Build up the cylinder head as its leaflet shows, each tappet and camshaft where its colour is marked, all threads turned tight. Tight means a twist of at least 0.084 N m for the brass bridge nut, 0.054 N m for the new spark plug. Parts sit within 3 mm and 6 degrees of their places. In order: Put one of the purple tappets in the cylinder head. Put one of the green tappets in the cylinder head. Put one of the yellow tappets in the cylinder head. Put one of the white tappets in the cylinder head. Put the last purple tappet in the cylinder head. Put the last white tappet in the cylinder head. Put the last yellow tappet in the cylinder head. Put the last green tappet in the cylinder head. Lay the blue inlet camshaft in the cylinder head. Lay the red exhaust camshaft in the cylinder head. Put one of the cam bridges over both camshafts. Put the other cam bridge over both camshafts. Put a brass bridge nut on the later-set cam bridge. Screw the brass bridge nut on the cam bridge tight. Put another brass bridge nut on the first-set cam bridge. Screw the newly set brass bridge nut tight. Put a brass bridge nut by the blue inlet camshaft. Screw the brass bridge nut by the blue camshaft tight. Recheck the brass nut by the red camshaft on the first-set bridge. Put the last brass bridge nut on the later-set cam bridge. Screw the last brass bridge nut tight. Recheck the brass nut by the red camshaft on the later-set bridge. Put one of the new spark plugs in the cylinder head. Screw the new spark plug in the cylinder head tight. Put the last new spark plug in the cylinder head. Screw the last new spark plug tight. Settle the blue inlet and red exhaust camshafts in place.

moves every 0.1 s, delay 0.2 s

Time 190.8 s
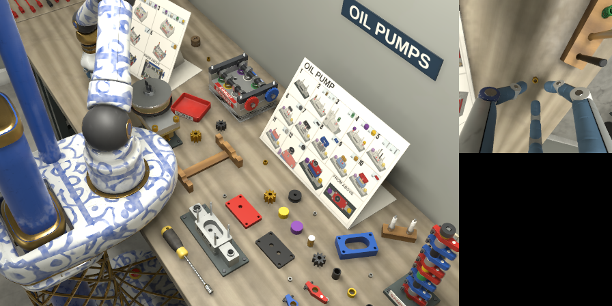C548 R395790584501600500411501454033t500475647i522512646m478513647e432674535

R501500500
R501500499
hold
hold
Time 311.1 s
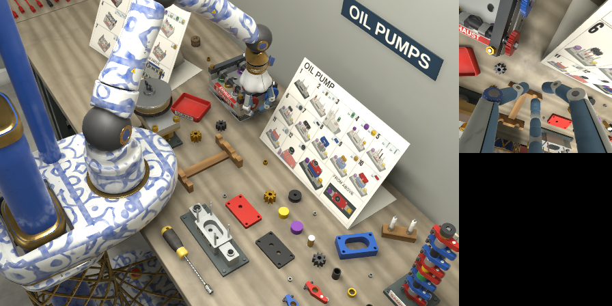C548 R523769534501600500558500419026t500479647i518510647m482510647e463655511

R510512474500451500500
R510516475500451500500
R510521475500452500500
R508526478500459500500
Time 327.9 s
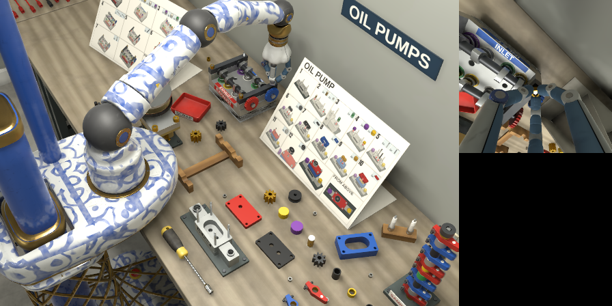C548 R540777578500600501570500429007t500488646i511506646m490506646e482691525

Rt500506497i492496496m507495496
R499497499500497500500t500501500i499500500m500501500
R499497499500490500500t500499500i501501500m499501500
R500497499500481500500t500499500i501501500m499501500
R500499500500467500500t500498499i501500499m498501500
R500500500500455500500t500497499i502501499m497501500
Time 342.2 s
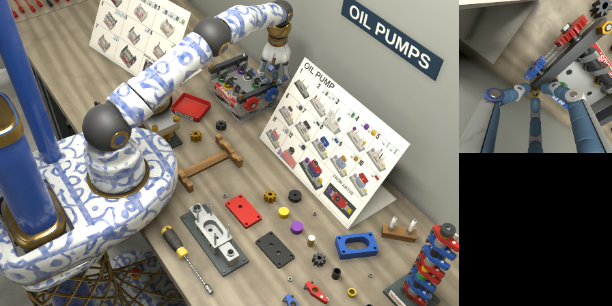C548 R540778579500600500427500568020t500482646i515509646m484509647e491692517

hold
R500500500500499500500t500504500i496497500m504498500
hold
R500500500500498500500t500504500m504498500
Rt500504500i496498500m505497500
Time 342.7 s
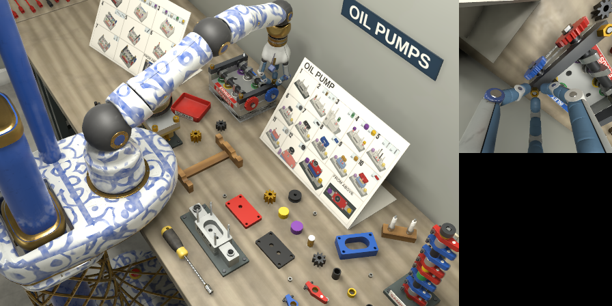C548 R540778579500600500426500567017t500484646i514508647m485508647e491692517

R500499500500500500500t500499500i496498500
R500499500500503500500t500499500i496498500m505497500
R500500500500513500500t500504499i496498498m504498498
R500500499500524500500t500509496i490495493m510494493
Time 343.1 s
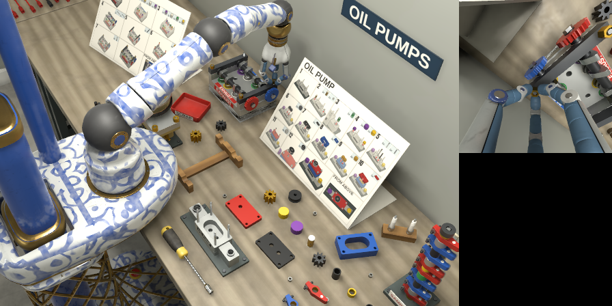C548 R540778579500600500425500566011t500485647i511506647m489506647e491692517

R500500499500537500500t500514494i484492490m516491489
R500500500500548500500t500513493i484491489m516490488
R500499500500552500500m516490489
R500499500500552500500
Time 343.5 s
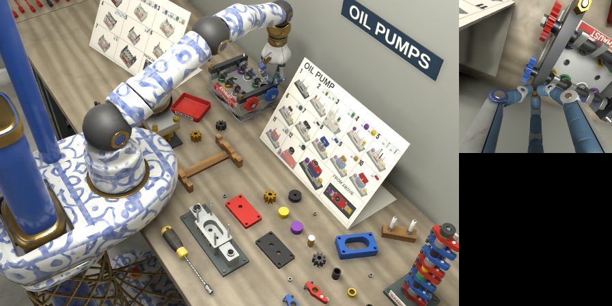C548 R540778579500600500462500593008t500487646i510505646m490507647e490691518

R500499499500552500500i485492491
R500499499500552500500
R500499499500552500500
R500499500500552500500
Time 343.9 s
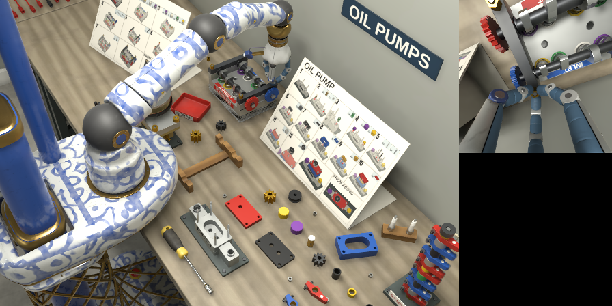C548 R540778579500600500540499592007t500488646i510505646m490507646e488691520

R500499500500553500500
R500499500500553500500
R499499500500552500500i484492490
R499498500500552500500
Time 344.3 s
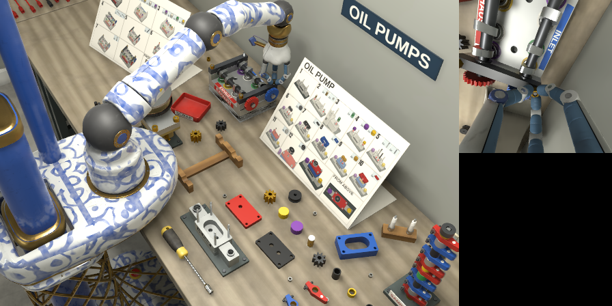C548 R540778579500600500594500534007t500488646i510505646m491507646e486691522

R500498500500553500500
R500499500500550500500
R500498500500540500500
R500498500500527500500
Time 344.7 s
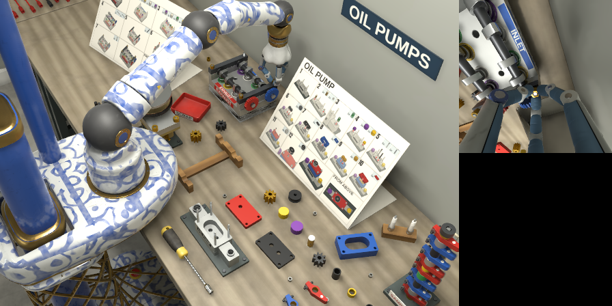C548 R540778578500600500590500456007t500488646i510506646m490507646e484691524

R499498500500513500500
R499498500500504500500
hold
Ri484493490m515489490
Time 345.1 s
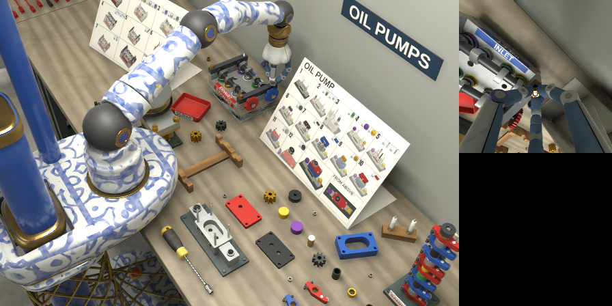C548 R540778578500600500570500428007t500488646i510506646m490507646e483692525

Rt500509496i487495493m512492493
R500498500500499500500t500503499i496498498m504497498
R500499500500497500500t500499500i501500500m500501500
R499499500500490500500t500499500m499501500
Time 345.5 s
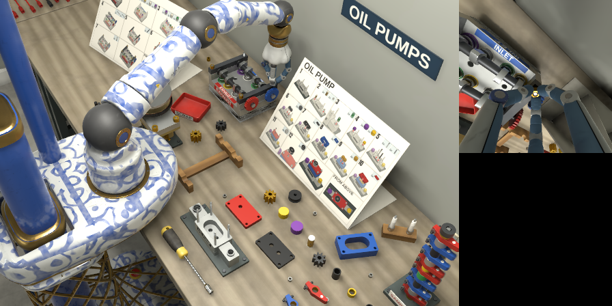C548 R540778578500600500570500428008t500488646i510506646m490507647e483692525

R499499499500480500500t500498499i502500499m499501499
R500499499500467500500t500497499i502500499m499500499
R500498500500455500500t500496500i503501499m498501499
R500498500500450500500t500498500m498501500
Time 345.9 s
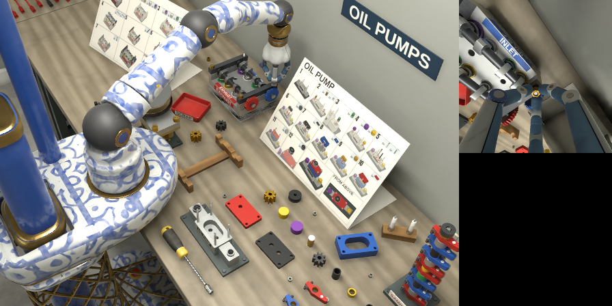C548 R540778578500600500585500447012t500486646i512507647m488508647e483691525

R500499500500449500500
R500500500500449500500m498501500
R500500500500449500500t500499501i501501501m498500500
R500500499500449500500
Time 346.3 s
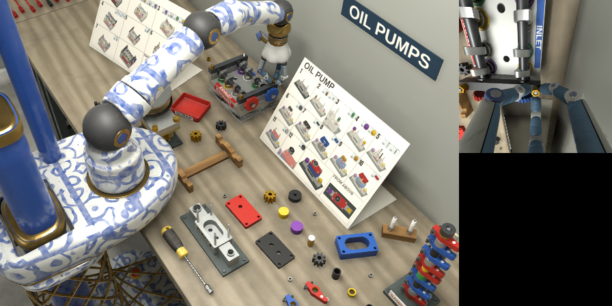C548 R540777579500600500598500520017t500483646i514508646m486509646e485691523

R500500500500449500500
R500499500500449500500
R500500500500449501500
R500500500500449501500
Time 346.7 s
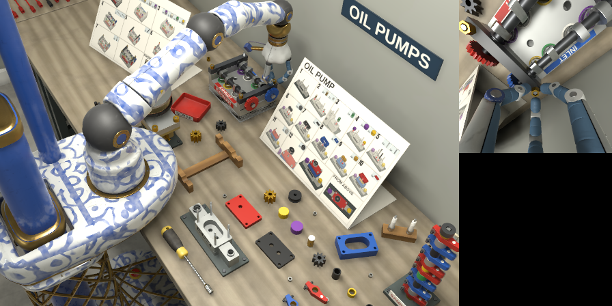C548 R540777579501600500555500583020t500482647i515509647m485509646e487691521

R500500500500449500500
R499500499500449500500
R499500499500450500500
R500501500500459500500
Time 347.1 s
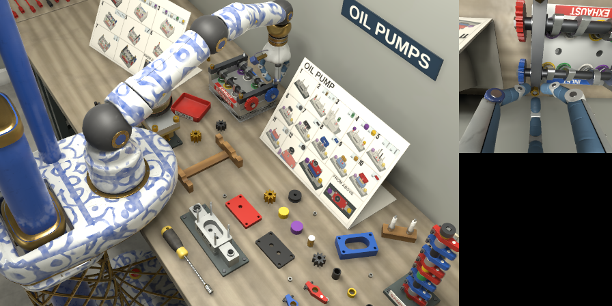C548 R540777579500600500480500598020t500482647i515509647m485509646e489691519

R500501500500470500500
R500501500500481500500
R500500500500490500500
R500500500500496500500
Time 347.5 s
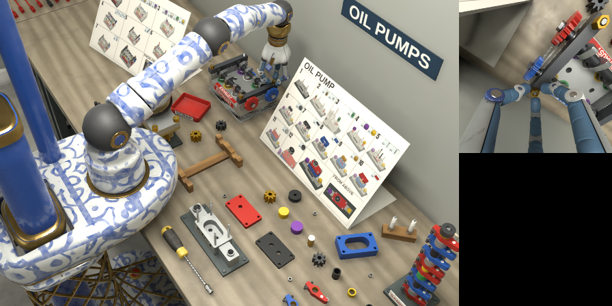C548 R540778578501600500431500572020t500482647i515509647m485509646e491692517

hold
hold
R499500500500499500500t500503500i497498500m502499500
R499499500500497500500t500505500i496497500m504498500
R500499500500497500500t500505500i495497500
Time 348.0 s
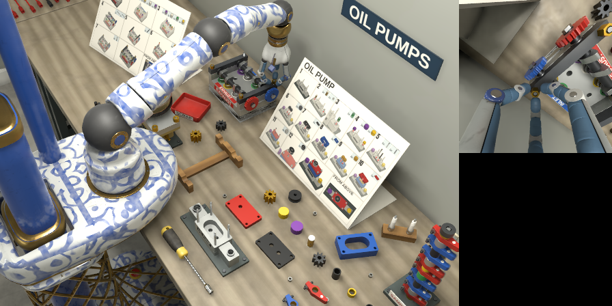C548 R540778578501600500427500568020t500482647i515509647m485509646e491692517

R500500500500498500500t500505500i495497500m504497500
Rt500500499i495497500m504497500
R500500500500503500500i499499499m502499500
R500500500500513500500t500506497i493496496m506497497
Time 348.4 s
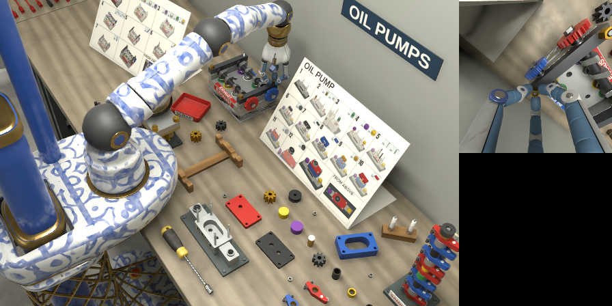C548 R540778578501600500424500565011t500486647i511507647m488507647e491692517

R500500500500524500500t500512495i488493492m511494493
R500499500500537500500t500515493i483491489m515491489
R500499500500548500500m515490490
R500499500500552500500
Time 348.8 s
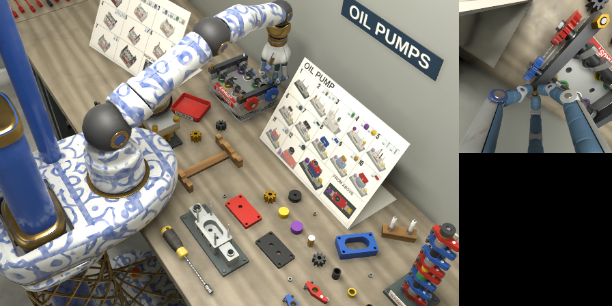C548 R540778579500600500438500579008t500487646i510505647m490507647e491692518

R500499500500552500500t500513494m514490491
R500499500500552500500
R500499500500553500500
R500499500500553499500
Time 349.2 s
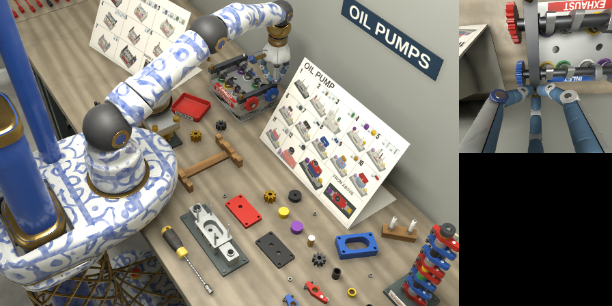C548 R540778579500600500510500600007t500488646i510505646m490507646e489692519

R500499499500553499500
R500499499500552500500
R500499499500552500500
R500499500500553500500
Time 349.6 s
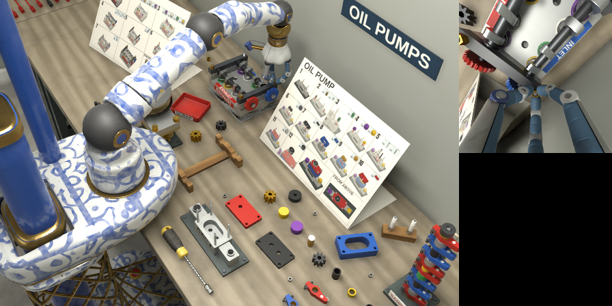C548 R540778579501600500579499561007t500488646i510506646m490507646e486691522

R500499499500553500500
R500499499500552500500m514489490
R500499499500550500500
R499499499500540500500
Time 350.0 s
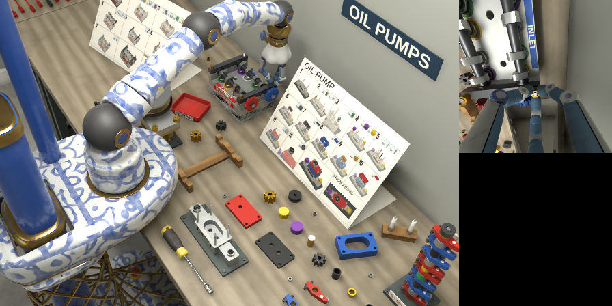C548 R540778579500600500599500485007t500488646i510506646m490507646e484691523

R499499500499527500500
R499499500499514500500
hold
hold
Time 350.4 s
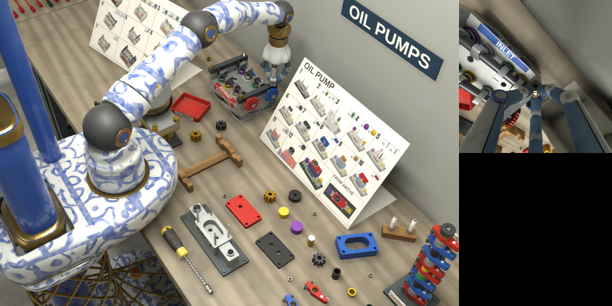C548 R540778578500600500572500431007t500488646i510506646m490507646e483692525

R499499499500498500500t500509495i488493493m511491493
R499499499500496500500t500503499i496498498m504497498
R499499500500490500500t500499500i501500500m499500500
R499499500500481500500t500499500i501500500m499501500
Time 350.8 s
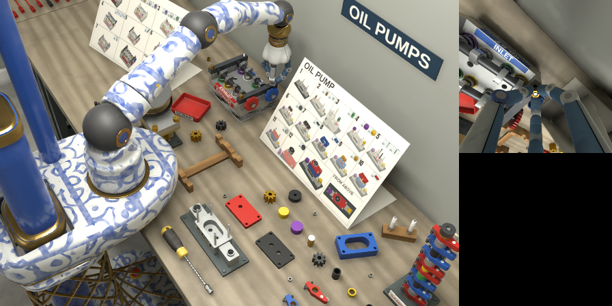C548 R540778578500600500570500429007t500488646i510506646m490507646e483692525

R500498500500466500500t500498500i501500500m499501500
R500498500500454500500t500497499i501500499m498501499
R500498500501450500500t500496499i503501499m497502499
R500499499500449500500i503501499m497502499
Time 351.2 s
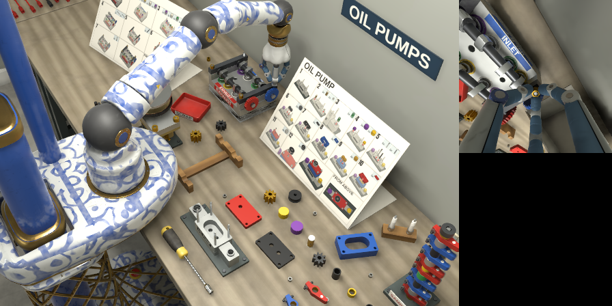C548 R540778579500600500589500454012t500486647i512507647m488508647e483692524

R500500499500449500500i503501500m498501500
R500500500500449501500i502501500
R500499500500449500500t500499501
R500499500500449500500
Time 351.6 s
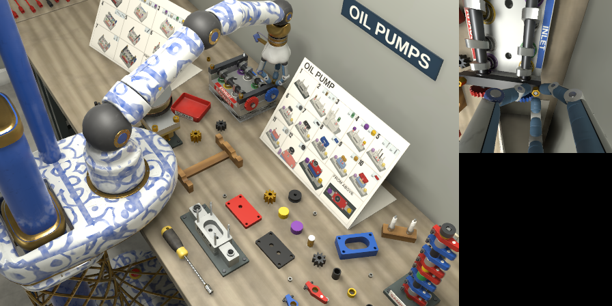C548 R540777578501600500595499530019t500482646i515508646m485510646e485691522

R500500500500450500500
R500500500500449500500
R500500500500449500500
R500500500500449501500
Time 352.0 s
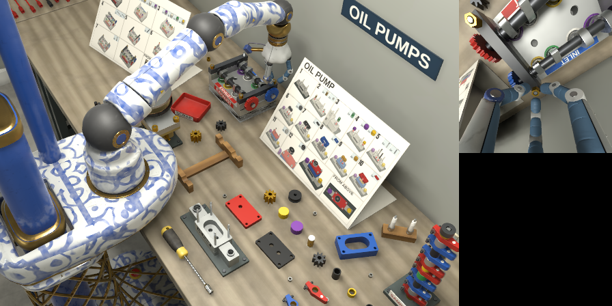C548 R540777579501600500547500588020t500481647i516509646m484510646e488691520

R499500500500449501500
R500500500500451500500
R500501500500459500500
R500502500500469500500
